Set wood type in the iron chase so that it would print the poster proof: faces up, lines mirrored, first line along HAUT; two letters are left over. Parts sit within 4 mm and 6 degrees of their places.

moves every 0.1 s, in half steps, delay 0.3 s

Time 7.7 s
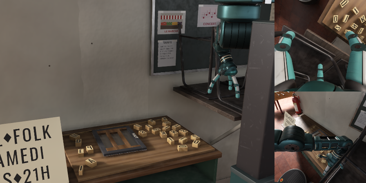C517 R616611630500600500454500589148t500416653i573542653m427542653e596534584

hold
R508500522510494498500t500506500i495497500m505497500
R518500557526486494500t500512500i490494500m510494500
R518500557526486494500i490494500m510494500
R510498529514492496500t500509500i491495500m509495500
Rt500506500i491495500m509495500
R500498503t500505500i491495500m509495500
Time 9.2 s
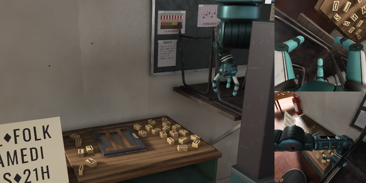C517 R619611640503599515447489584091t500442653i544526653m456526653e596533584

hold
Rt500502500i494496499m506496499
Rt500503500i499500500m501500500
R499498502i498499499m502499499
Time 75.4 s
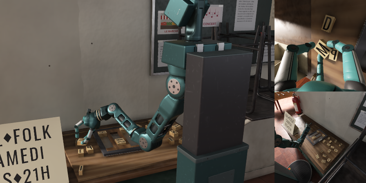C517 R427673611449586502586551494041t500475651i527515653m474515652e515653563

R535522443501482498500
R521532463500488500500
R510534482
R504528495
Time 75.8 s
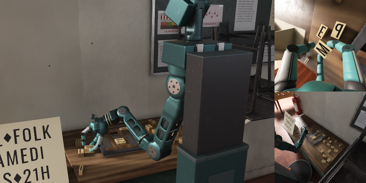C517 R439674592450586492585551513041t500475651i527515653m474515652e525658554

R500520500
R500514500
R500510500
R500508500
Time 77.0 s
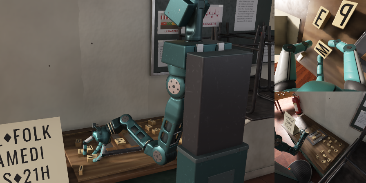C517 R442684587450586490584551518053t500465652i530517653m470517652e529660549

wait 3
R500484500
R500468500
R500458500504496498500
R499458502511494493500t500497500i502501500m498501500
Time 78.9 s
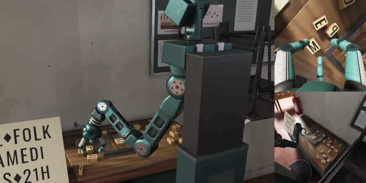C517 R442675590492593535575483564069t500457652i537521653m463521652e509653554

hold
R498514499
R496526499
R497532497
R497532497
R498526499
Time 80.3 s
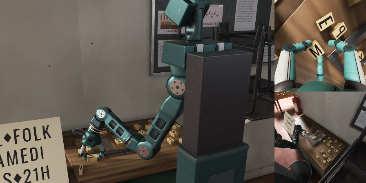C517 R442684590492593535575482564054t500465653i530517653m469518653e511655552

hold
hold
R500496500m505497499
R500484500
R500468500
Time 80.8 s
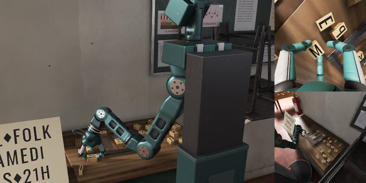C517 R442684590492593535575482564050t500465652i526515651m470518652e512655552

R501452506503496500500
R500448513506490499500
R494460529513474500500
R493478546521454499500
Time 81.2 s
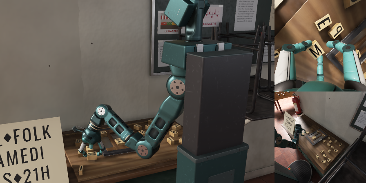C517 R442679590492593535574482564050t500465652i526515651m470518652e510654553

R490486565531438500500
R487488575540426502500
R487488578546422502500
R493492575549422497500
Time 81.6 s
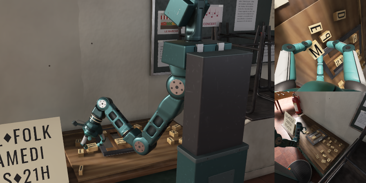C517 R440671598482588543556473578050t500465652i526515651m470518652e507652556

R498494571550424493500
R502498567549426488500
R506500562547426484500
R511502559545424480500
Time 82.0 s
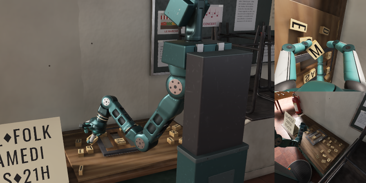C517 R437669613456573552513448584050t500465652i526515651m470518652e509651562

R518504554540422476500
R521506549536422470500
R528506544531420466500
R536504538524418462500
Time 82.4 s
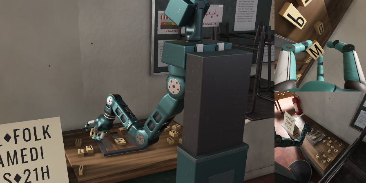C517 R439669628433562542460423549050t500465652i526515651m470518652e510649568

R545502530516418459500
R553500524509418455500
R560498516501418452500
R566500508493422450500
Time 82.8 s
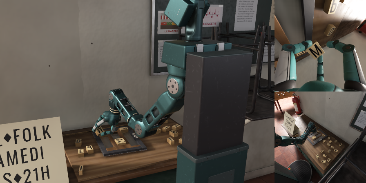C517 R444670636431571518429430504050t500465652i526515651m470518652e509642578

R570502501487426450500
R568504494482432453500
R556506492482448462500
R542508493487464471500
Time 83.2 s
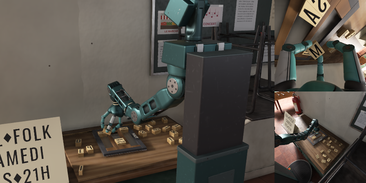C517 R460671639465591480423460451050t500465652i526515651m470518652e504630589

R524508496493480484500
R510508498498490493500
R501506498
Rt500504500m504496499
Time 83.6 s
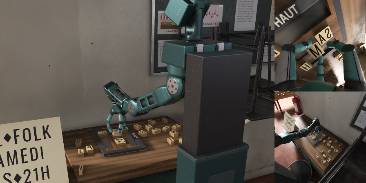C517 R472673638499593463435471430050t500465652i526515651m470518652e500621594

Rm504496499
Rm504496498
Rm505496498
Rm505496499
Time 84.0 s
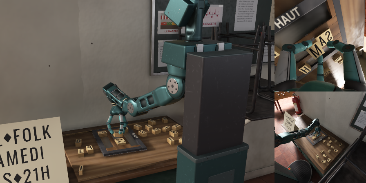C517 R473674638502593462437472428050t500465652i526515651m470518652e500621594

Rm504496499
Rm504496499
R500502500m504496499
R500510503497500500500m504496499
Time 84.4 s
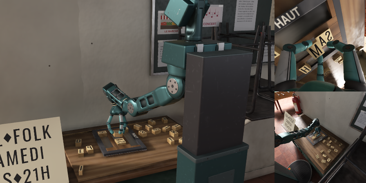C517 R473674638501593462437472428050t500465653i526515651m470517652e500621594

R501518506496502499500m504496499
R501520506m504496499
R502520501m504496499
R503512500m504496499
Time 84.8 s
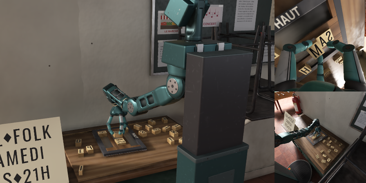C517 R473675638502592461436471428050t500465653i526515651m470518652e500620594

R503506500m504495499
R500502500501500496500m504495499
R498502499503500490500m504495499
R497504497506500484500m505495498
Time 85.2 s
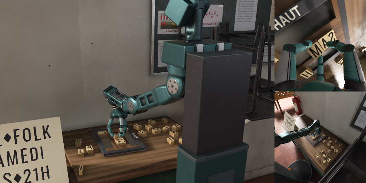C517 R473679638502592461436471429050t500465653i526515651m469518653e499619595

R495508496506500484500m505495498
R495508496503500490500m505495498
R498508496m504495499
R501504496m504496499
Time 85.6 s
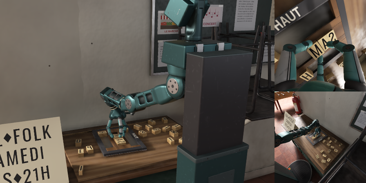C517 R473680638509592463434478428050t500465653i526515651m469518653e497616595

Rt500503499m503497499
R501502496t500501500m501499500
Rt500499500m500500499
Rt500498500i501501500m499500500
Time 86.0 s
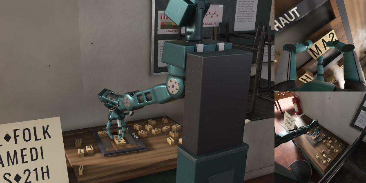C517 R473681637512593464433481428050t500465653i526515651m469518653e495614595

Rt500497500i502501500m499501500
Rt500497500i503502500m498501500
R500502500500500500500t500496500
R500502500i502501500m498501500
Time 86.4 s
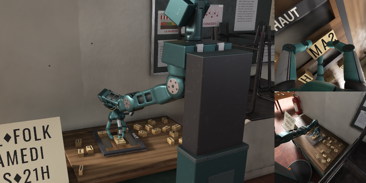C517 R473681637512593464433481428051t500465653i526515651m468518652e495615594

Rt500496501m498501500
Rm498501500
Rm498501500
Rt500496501m498501500
hold
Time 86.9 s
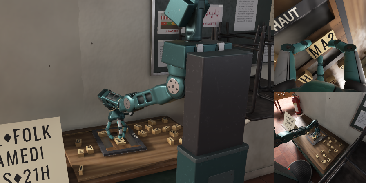C517 R473681637512593464433481428057t500462652i529517651m467519652e495615594

R500500500
R502490501
R503478503m501499500
R512472505500502500500t500501500i502501501
R526476509501504498500t500499499i506504501m499501500
R553486518504510498500i507504501m497502500
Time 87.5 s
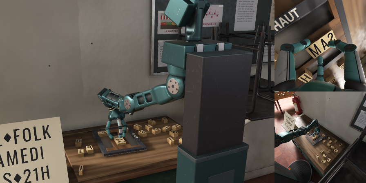C517 R473680637512593464433481428060t500459653i529517651m465520652e495616594

R577494523504514498500
R599498525507516498500i504502500m498501500
R613500524513518497500
R617502519515520497500
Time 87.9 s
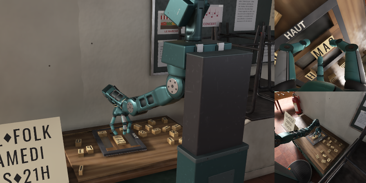C517 R479675639511593466430483430064t500458653i533519652m465520652e499620594

R618504515517520498500
R619504511518522500500
R620504503517524501500
R621504499517524501500
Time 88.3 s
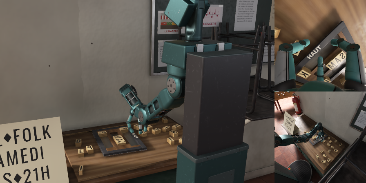C517 R505675645507596474420490441069t500457652i537521652m463521652e513632593

R620504496517526501500
R619504492517524504500
R615504490519522505500
R605504486519518508500
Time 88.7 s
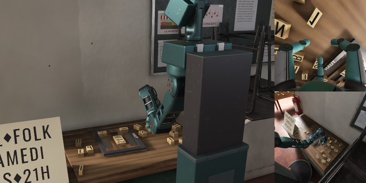C517 R531676647502599486411496455069t500457652i537521652m463521652e528642588

R591502485518514510500
R564500486515508507500
R537500490510504503500
R517500496
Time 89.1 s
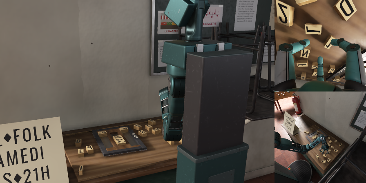C517 R555677645495600501405495469069t500457652i537521652m463521652e541649582

hold
hold
hold
hold
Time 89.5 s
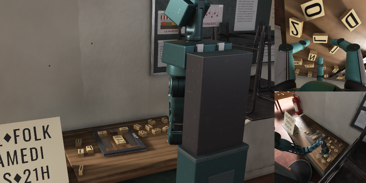C517 R562677643492599507404494471069t500457652i537521652m463521652e546651577

hold
hold
R499498502
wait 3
R497512500500502500500
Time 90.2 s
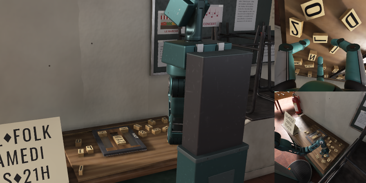C517 R562677643492599507404494471069t500457652i537521652m463521652e546651577

R496524502500504500500
R497530503500504500500
R499528502
R500522500
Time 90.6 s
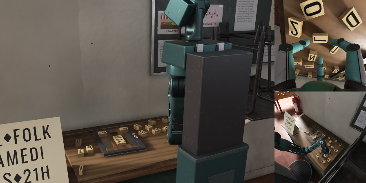C517 R562678643492599507404494472069t500457652i537521652m463521652e546651577

R500516500t500503500i498499500m502499500
R500508500t500508500i493496500m507496500
Rt500512500i490494500m510494500
R500500500t500501500i499499500m501499500
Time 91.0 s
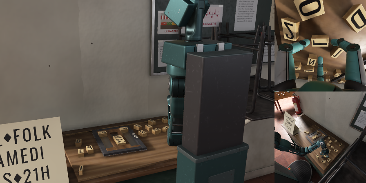C517 R562684644492599507404494474069t500457652i537521652m463521652e546652575

Rt500503499i496498499m504498499
hold
Rt500505499i495497499m505497499
R500500500
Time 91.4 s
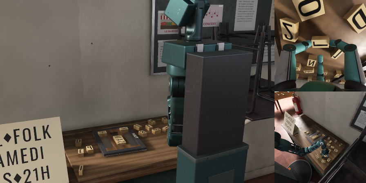C517 R562684644492599507404494474056t500464653i532519652m469518652e546652575

Rm502499500
hold
R500498500i495497499
R500484500
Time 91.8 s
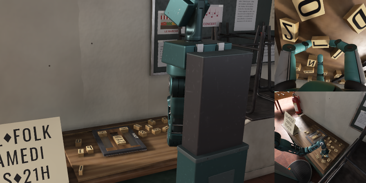C517 R562684644492599507404494474052t500465652i531518652m473516651e546653575

R499468502
R495454503503504500500
R489448509506510502500
R474460525515524510500
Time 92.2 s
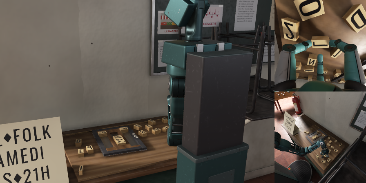C517 R562682644492599507404494474051t500465652i531518652m473515651e546652575

R457478542526540516500
R442488561535556524500
R431490570541566529500
R427490572541570535500
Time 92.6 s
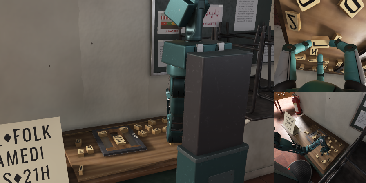C517 R557673648489598517401491486051t500465652i531518652m473515651e545650579

R427490569540570539500
R428492562537570544500
R428494555530570548500
R432496545523570550500
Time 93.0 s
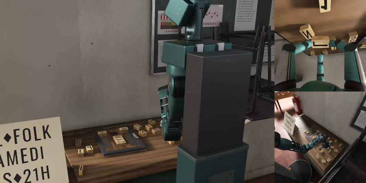C517 R542671664485585551410467528051t500465652i531518652m473515651e540648582

R434498536515572551500
R434500526506574552500
R435502516499576551500
R436504504492576550500
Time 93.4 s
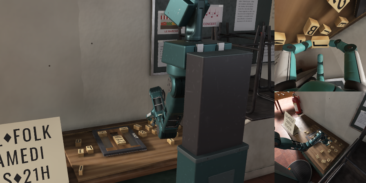C517 R527669675492568573451433556051t500465652i531518652m473515651e535646584

R436504496485578550500
R438504487479578547500
R439502480473578545500
R442502473471578541500
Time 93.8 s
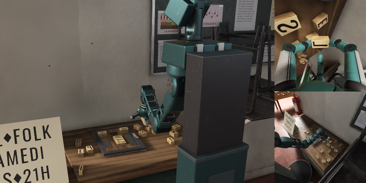C517 R514670678507568573507427568051t500465652i531518652m473515651e528641589

R443502468469580537500
R446502465467582533500
R447502464467582527500
R449504465468580523500
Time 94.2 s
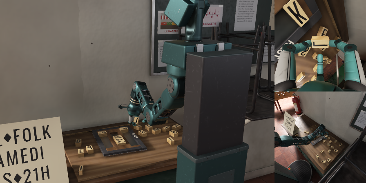C517 R500671672520587546572456553051t500465652i531518652m473515651e522634595

R452506467470576517500
R461506475476560514500
R470508483484544510500
R484510492492524506500
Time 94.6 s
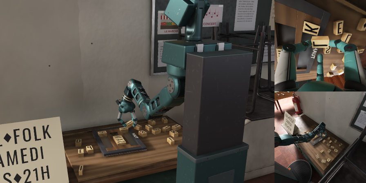C517 R488672663520597510598479507051t500465652i531518652m473515651e518628599

R495510496497508503500
R500506500500502500500
R500502500
hold
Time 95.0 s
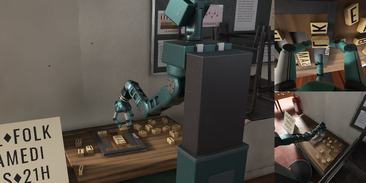C517 R482674660515599494597485482051t500465652i531518652m473515651e516625600

hold
hold
R500508500
R498518499503500500500
R500522497
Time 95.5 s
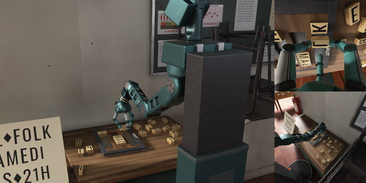C517 R482675660515599494597484481051t500465652i531518652m473515651e516625600

R498520499
R498514499
R497506500499500502500
R499502502498500506500
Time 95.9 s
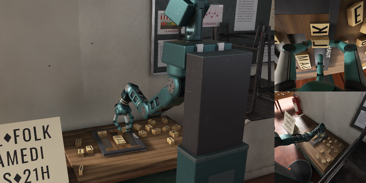C517 R482678659515599495597484481051t500465652i531518652m473515651e516627598

R500502503497500510500
R503506503496500515500
R505508504494500516500
R503510503495500512500
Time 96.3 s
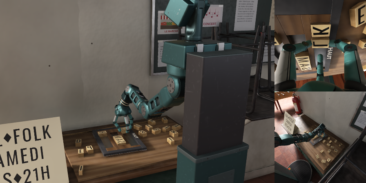C517 R482680660512599494597487481051t500465652i531518652m473515651e516627599

R502508504
R499506504
R498502506t500502499i497498499
R499500504t500501500i499499500
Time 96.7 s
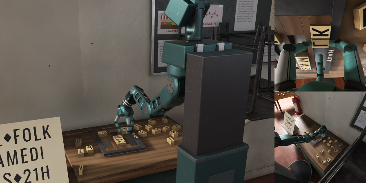C517 R482682660503600491598495481051t500465652i531518652m473515651e520627600

Rt500499500i501500500
Rt500499500i501501500m499501500
Rt500498500i502501500m498501500
Ri502501500m497502500
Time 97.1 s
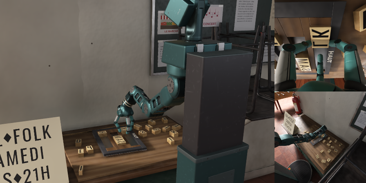C517 R482682661503600491598495481051t500465652i531518652m473515651e520625601

Ri502501500m498501500
hold
hold
Ri501501500
hold
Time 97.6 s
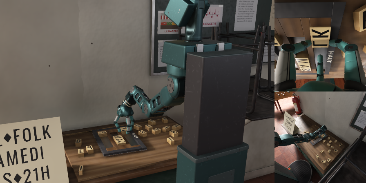C517 R482682661503600491598495481056t500463652i533519652m471517651e520626601

hold
R499488502
R502476501
R513470497500504497500i499500500m497501500
R529476493500510497500t500497500i501501500m495503501
R554486485498518496500t500495500i503502500m493504501
R579494477497528495500t500495500
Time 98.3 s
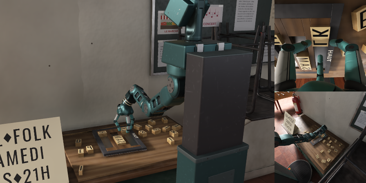C517 R482680661503600491598495481057t500463652i534520652m471517651e520625601

R601498470497536495500m496502500
R615498465499540494500
R617498462504542493500
R616500461504544493500
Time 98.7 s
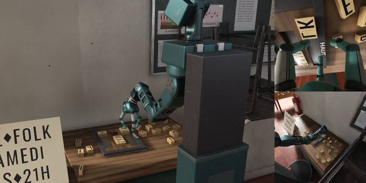C517 R493676658505599490595492468066t500458652i536521652m465520652e525632597

R617500460504544493500
R619500461504544493500
R618502458506546492500
R618502458506546492500
